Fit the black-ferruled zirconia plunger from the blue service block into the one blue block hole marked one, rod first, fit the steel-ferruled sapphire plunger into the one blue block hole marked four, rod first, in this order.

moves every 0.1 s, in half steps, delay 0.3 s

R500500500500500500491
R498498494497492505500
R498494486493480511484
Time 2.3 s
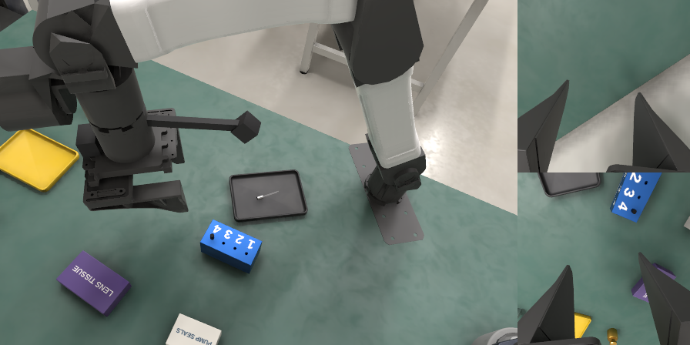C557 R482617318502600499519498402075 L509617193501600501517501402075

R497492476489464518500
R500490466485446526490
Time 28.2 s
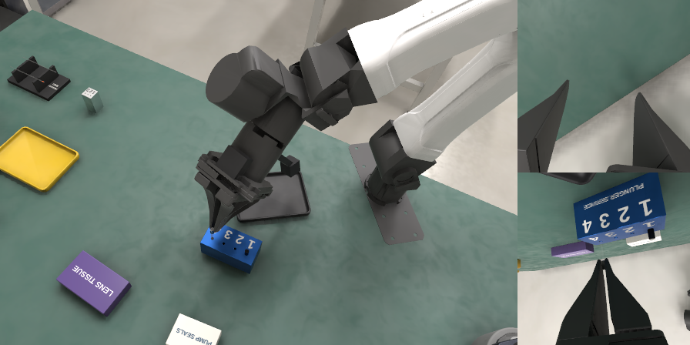C557 R493626307446561442576506436005 L509617193501600501517501402075

R503526501497500497500
hold
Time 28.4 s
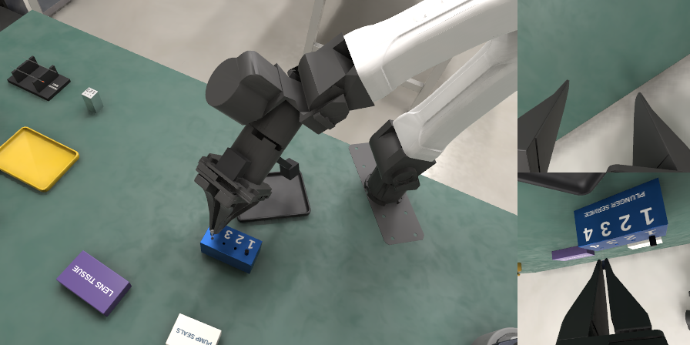C557 R493628307446561441576505436005 L509617193501600501517501402075

hold
hold
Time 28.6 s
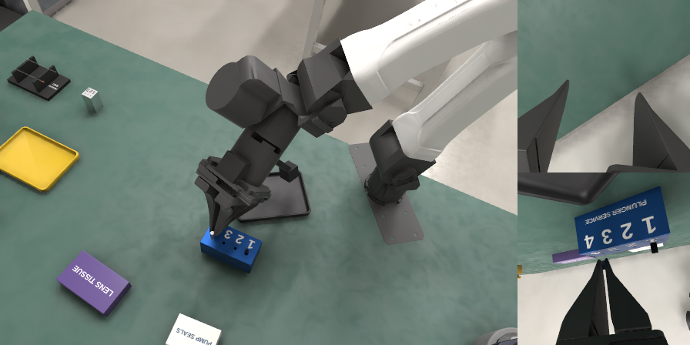C557 R493630307446560441576505435005 L509617193501600501517501402075

R500506500497500499515
R497498499500500500500
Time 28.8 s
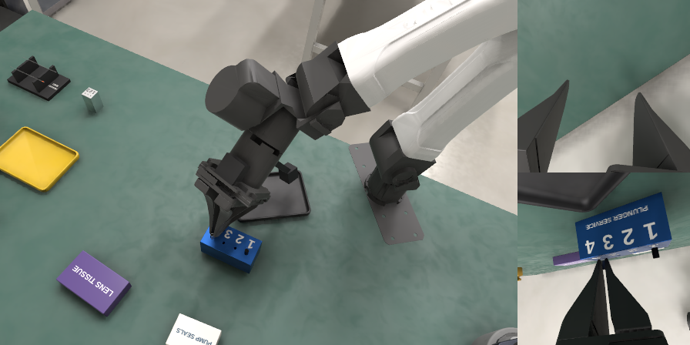C557 R493631307446560441576505435005 L509617193501600501517501402075

hold
R499498498
hold
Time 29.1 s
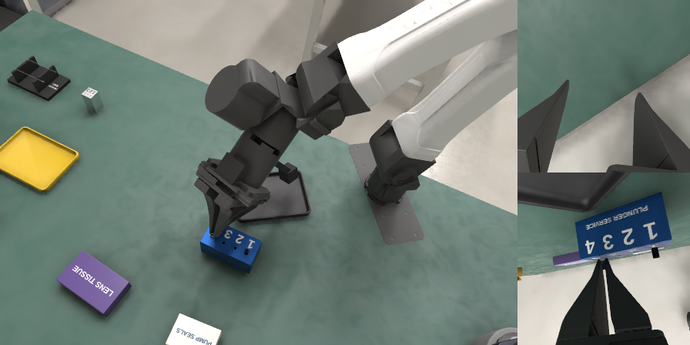C557 R493631307446560441576505435009 L509617193501600501517501402075

R500498500
hold
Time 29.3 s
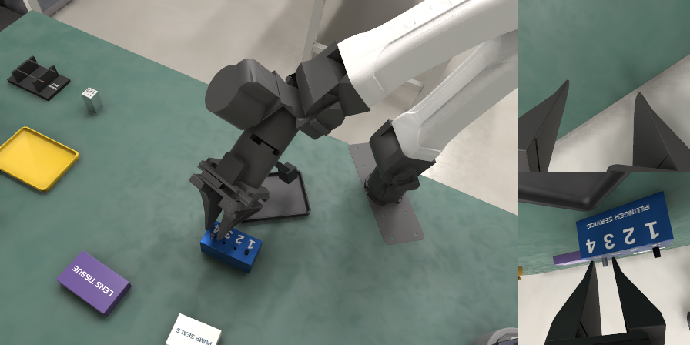C557 R492631307446560441576505435020 L509617193501600501517501402075

hold
R504488501500498500500
R509478501499496498500
R518464505499494496500
R528446508498492494500
R535422516497490497500
R543406524497490499500
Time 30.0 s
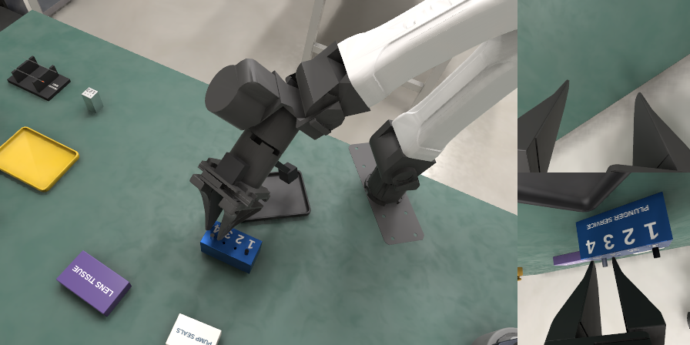C557 R493631307446561441576505435020 L509617193501600501517501402075

R546402532497492499500
R546406532498494501500
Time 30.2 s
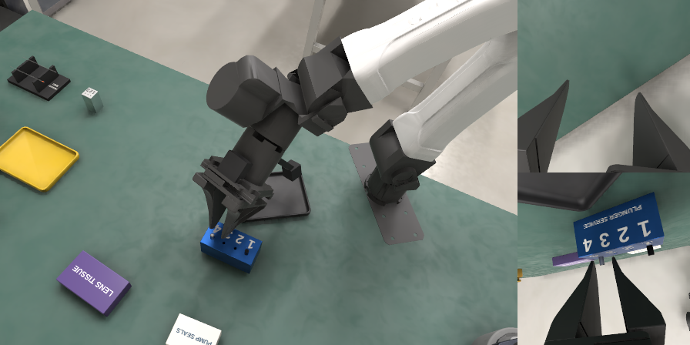C557 R494629308448562441577504436020 L509617193501600501517501402075

R536422526498496501500
R526442521498498501500
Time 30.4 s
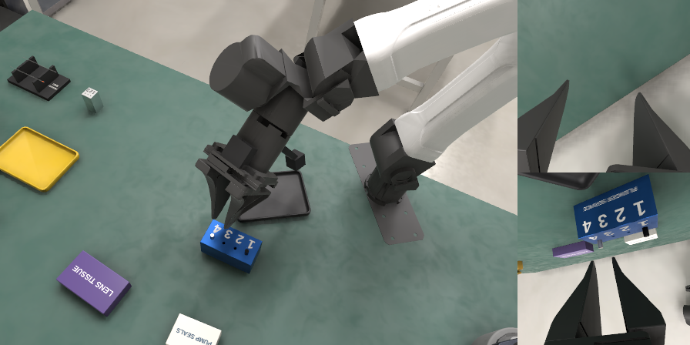C557 R495623310447561441577504436020 L509617193501600501517501402075

R518462511
hold
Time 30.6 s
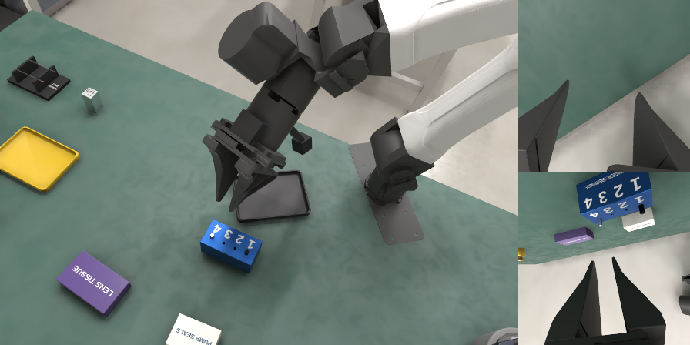C557 R496615313446559441577506436020 L509617193501600501517501402075

R508484499
hold
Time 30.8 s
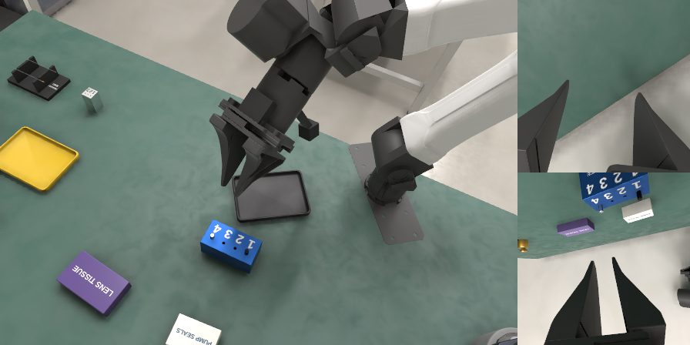C557 R498610315445559441576507436020 L509617193501600501517501402075

hold
hold
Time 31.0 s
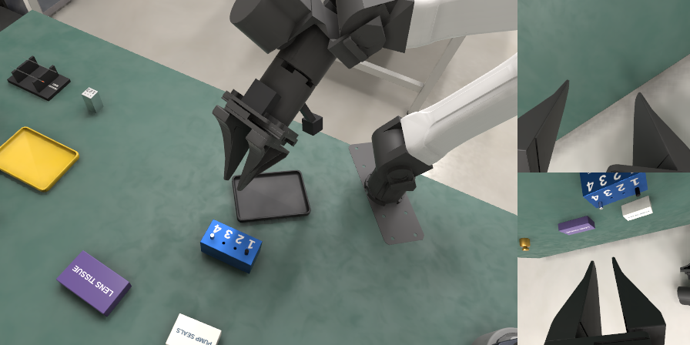C557 R499609316445560441576506435020 L509617193501600501517501402075

hold
hold
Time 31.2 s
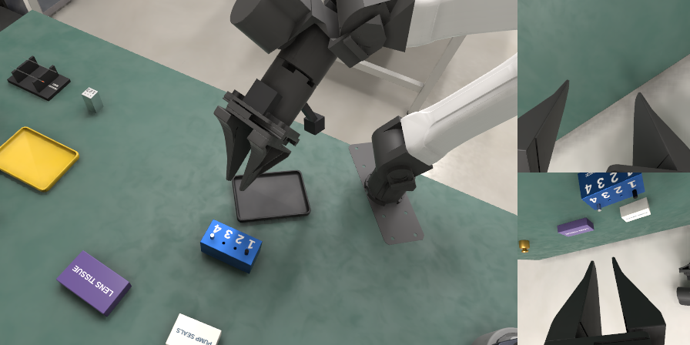C557 R499610316446560441576505436020 L509617193501600501517501402075

hold
hold
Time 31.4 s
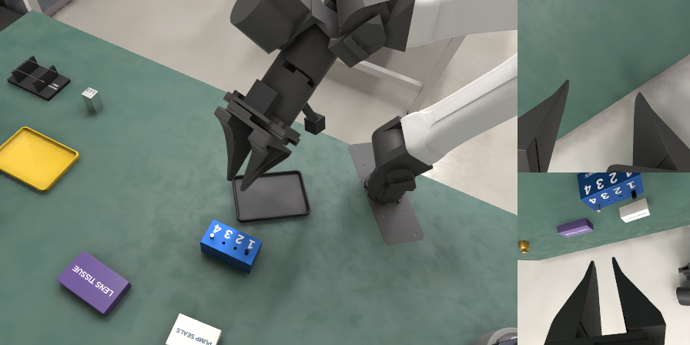C557 R499610316446560441576505436020 L509617193501600501517501402075

hold
hold
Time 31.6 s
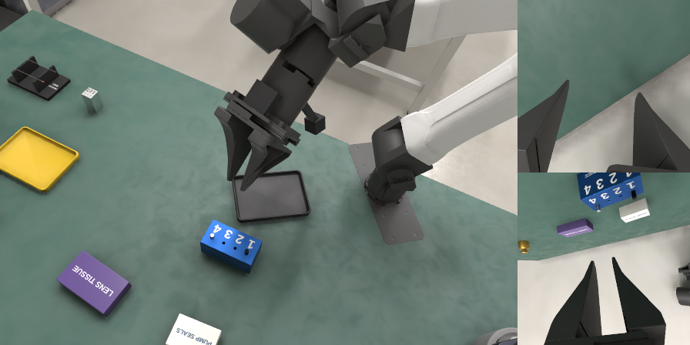C557 R499610316446560441576505436020 L509617193501600501517501402075

hold
hold
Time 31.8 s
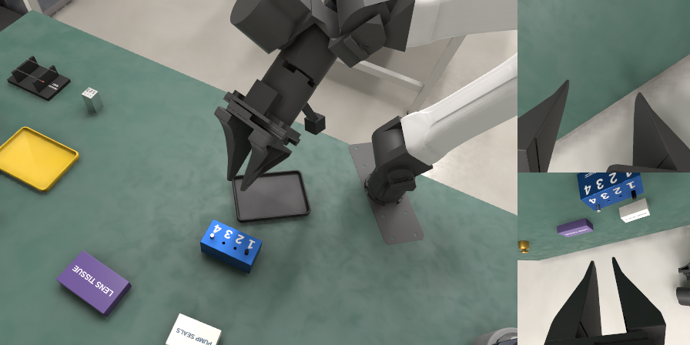C557 R499610316446560441576505436020 L509617193501600501517501402075

hold
hold
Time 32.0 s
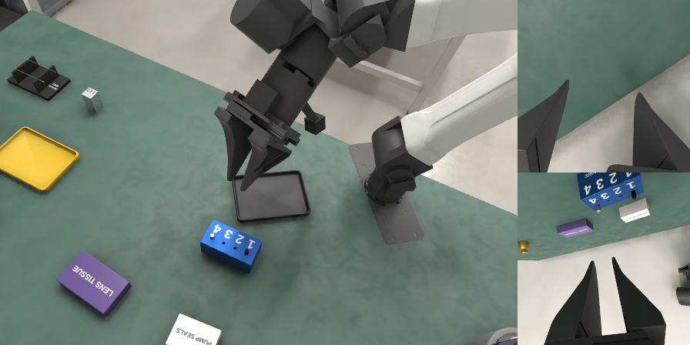C557 R499610316446560441576505436020 L509617193501600501517501402075

done
